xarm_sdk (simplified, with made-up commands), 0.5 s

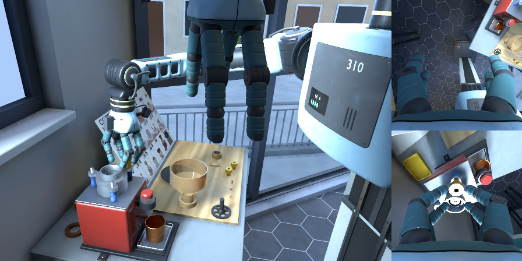R 530 -225 228, 7 7 -99, -68 73 0, 31, tips 18 -24 131, 19 24 131, -19 23 131, -19 -23 131. L 383 152 506, 0 0 -100, 0 -100 0, 112, tips 19 66 131, 19 -66 131, -19 -66 131, -19 66 131. Base. Camera 460 435 605, -17 -89 -42, -98 17 3
right.set_servo_cartesian([529.8, -224.9, 227.9, 179.7, 6.0, -137.0])
right.set_gripper_position(236)
right.move_thumb(18.3, -23.6, 131.3)
right.move_index(18.6, 23.6, 130.8)
right.move_middle(-18.6, 23.1, 131.1)
right.move_ring(-18.6, -23.1, 131.2)
left.set_servo_cartesian([382.7, 151.8, 506.0, 180.0, 0.1, 0.1])
left.set_gripper_position(850)
left.move_thumb(18.6, 66.1, 131.0)
left.move_index(18.6, -66.1, 131.1)
left.move_middle(-18.6, -66.1, 131.1)
left.move_ring(-18.6, 66.1, 131.0)
base.move(0.0, 0.0, 0.0)

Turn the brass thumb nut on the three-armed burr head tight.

right.set_servo_cartesian([508.5, -221.1, 228.4, 179.8, 5.9, -61.1])
right.move_thumb(18.3, -23.2, 130.7)
right.move_index(18.6, 22.9, 130.7)
right.move_middle(-18.6, 23.1, 131.2)
right.move_ring(-18.6, -23.1, 131.3)
left.set_servo_cartesian([382.7, 152.0, 506.1, 179.9, 0.0, 0.1])
base.move(-0.1, 0.0, 0.0)
